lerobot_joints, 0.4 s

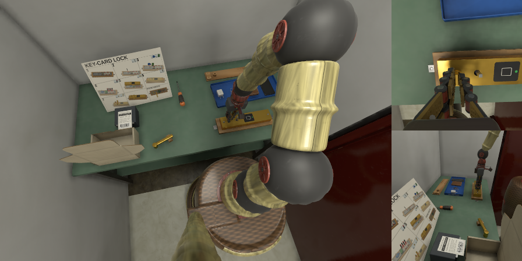R joints 12 5 42 111 1 21 -15, 426 -82 100, 0 1 -100, 3 -100 -1, 7. Torso joints 326. Base. Camera 34 181 943, 38 -7 -92, -17 -99 0
{"j1.pos": 12.1, "j2.pos": 5.1, "j3.pos": 42.5, "j4.pos": 111.3, "j5.pos": 1.2, "j6.pos": 20.9, "j7.pos": -14.9, "grip.pos": 5, "t1.pos": 325.6, "forward.pos": 0.0, "left.pos": 0.0, "turn_left.pos": 0.0}

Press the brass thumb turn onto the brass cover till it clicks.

{"j1.pos": 12.1, "j2.pos": 6.5, "j3.pos": 43.5, "j4.pos": 110.6, "j5.pos": 1.3, "j6.pos": 19.1, "j7.pos": -15.0, "grip.pos": 5, "t1.pos": 325.6, "forward.pos": 0.0, "left.pos": 0.0, "turn_left.pos": 0.0}
